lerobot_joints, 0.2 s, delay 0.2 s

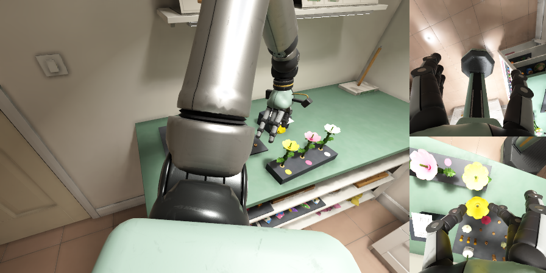R joints 6 147 -122 105 0 47 17, -171 -632 193, -14 15 -98, 70 71 1, 39, tips 0 -30 145, 23 88 140, 0 27 146, -23 94 137. L joints 137 12 -114 99 -71 43 -96, 485 33 293, 0 0 -100, 0 -100 0, 126, tips 0 76 145, 23 -74 147, 0 -74 147, -23 -74 147. Torso joints 630. Base. Head -86 41. Camera 59 -87 605, 5 -75 -65, -100 -7 0
{"right_j1.pos": 6.4, "right_j2.pos": 146.8, "right_j3.pos": -122.1, "right_j4.pos": 104.9, "right_j5.pos": -0.1, "right_j6.pos": 47.1, "right_j7.pos": 17.1, "right_grip.pos": 31, "right_thumb_x.pos": 0.0, "right_thumb_y.pos": -30.1, "right_thumb_z.pos": 145.0, "right_index_x.pos": 23.0, "right_index_y.pos": 87.7, "right_index_z.pos": 139.9, "right_middle_x.pos": 0.0, "right_middle_y.pos": 26.8, "right_middle_z.pos": 146.4, "right_ring_x.pos": -23.0, "right_ring_y.pos": 93.6, "right_ring_z.pos": 136.8, "left_j1.pos": 137.2, "left_j2.pos": 12.5, "left_j3.pos": -114.1, "left_j4.pos": 98.6, "left_j5.pos": -70.7, "left_j6.pos": 43.5, "left_j7.pos": -96.3, "left_grip.pos": 100, "left_thumb_x.pos": 0.0, "left_thumb_y.pos": 75.7, "left_thumb_z.pos": 144.9, "left_index_x.pos": 23.0, "left_index_y.pos": -74.0, "left_index_z.pos": 146.6, "left_middle_x.pos": 0.0, "left_middle_y.pos": -74.0, "left_middle_z.pos": 146.6, "left_ring_x.pos": -23.0, "left_ring_y.pos": -74.0, "left_ring_z.pos": 146.6, "t1.pos": 629.7, "forward.pos": 0.0, "left.pos": 0.0, "turn_left.pos": 0.0, "pan.pos": -85.8, "tilt.pos": 40.7}

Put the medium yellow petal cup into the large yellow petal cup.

{"right_j1.pos": 3.1, "right_j2.pos": 144.9, "right_j3.pos": -128.9, "right_j4.pos": 106.3, "right_j5.pos": 10.5, "right_j6.pos": 46.0, "right_j7.pos": 18.9, "right_grip.pos": 19, "right_thumb_x.pos": 0.0, "right_thumb_y.pos": -25.2, "right_thumb_z.pos": 144.1, "right_index_x.pos": 23.0, "right_index_y.pos": 87.4, "right_index_z.pos": 140.1, "right_middle_x.pos": 0.0, "right_middle_y.pos": 19.6, "right_middle_z.pos": 144.9, "right_ring_x.pos": -23.0, "right_ring_y.pos": 94.1, "right_ring_z.pos": 136.7, "left_j1.pos": 137.2, "left_j2.pos": 12.4, "left_j3.pos": -114.2, "left_j4.pos": 98.4, "left_j5.pos": -70.8, "left_j6.pos": 43.6, "left_j7.pos": -96.5, "left_grip.pos": 100, "left_thumb_x.pos": 0.0, "left_thumb_y.pos": 75.7, "left_thumb_z.pos": 144.9, "left_index_x.pos": 23.0, "left_index_y.pos": -74.0, "left_index_z.pos": 146.6, "left_middle_x.pos": 0.0, "left_middle_y.pos": -74.0, "left_middle_z.pos": 146.6, "left_ring_x.pos": -23.0, "left_ring_y.pos": -74.0, "left_ring_z.pos": 146.6, "t1.pos": 628.7, "forward.pos": 0.0, "left.pos": 0.1, "turn_left.pos": 0.0, "pan.pos": -85.8, "tilt.pos": 40.7}
